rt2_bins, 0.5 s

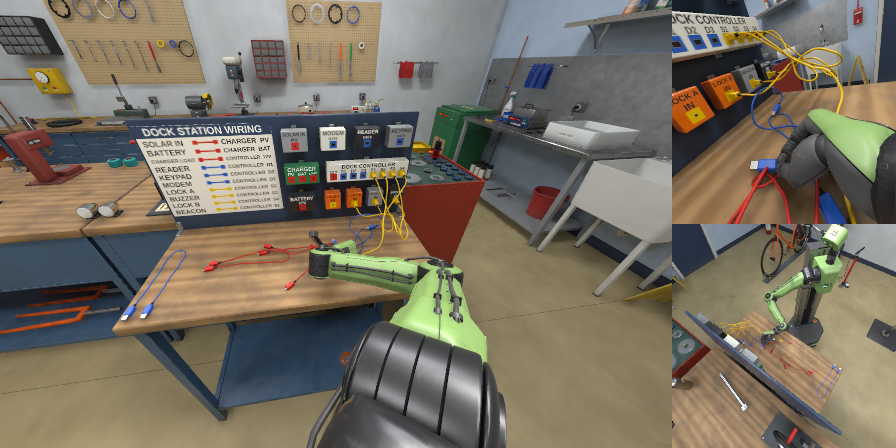R 391 -610 14, 56 -52 -64, -65 -76 3, 0, tips 14 42 122, 18 54 124, 7 45 63, -11 43 56. Base. Head -60 36. Camera 93 -75 556, 41 -70 -58, -86 -50 0

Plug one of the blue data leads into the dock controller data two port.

0 128 128 128 128 128 128 255 128 129 127 128 127 127 128 128 128 128 128 128 128 128 128 128 128
